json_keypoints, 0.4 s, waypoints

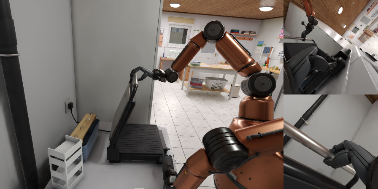R 612 -322 405, 79 18 -59, 62 -15 77, 7, tips 12 26 104, 17 46 104, 4 46 104, -10 52 102. L 420 -122 38, 8 -80 -59, -7 59 -81, 0, tips 12 -33 104, 18 -41 105, 3 -40 105, -10 -38 102. Camera 603 560 630, -5 -94 -33, -100 2 8
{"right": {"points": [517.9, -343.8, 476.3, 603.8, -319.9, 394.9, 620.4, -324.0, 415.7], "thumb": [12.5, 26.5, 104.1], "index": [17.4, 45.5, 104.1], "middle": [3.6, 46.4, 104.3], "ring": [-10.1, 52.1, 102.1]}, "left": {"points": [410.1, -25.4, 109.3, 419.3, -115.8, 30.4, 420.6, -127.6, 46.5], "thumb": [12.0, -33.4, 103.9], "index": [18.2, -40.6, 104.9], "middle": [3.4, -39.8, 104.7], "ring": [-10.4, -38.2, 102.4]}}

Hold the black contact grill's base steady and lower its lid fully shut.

{"right": {"points": [436.4, -347.2, 447.4, 519.6, -323.5, 363.7, 532.8, -326.6, 378.3], "thumb": [13.9, 34.7, 102.0], "index": [17.4, 44.8, 103.7], "middle": [3.8, 46.1, 104.1], "ring": [-10.1, 50.9, 102.1]}, "left": {"points": [410.4, -28.7, 105.8, 420.0, -118.4, 26.0, 421.4, -130.3, 42.0], "thumb": [11.9, -37.2, 102.4], "index": [18.4, -39.2, 103.8], "middle": [3.5, -38.6, 104.1], "ring": [-10.4, -38.6, 102.3]}}
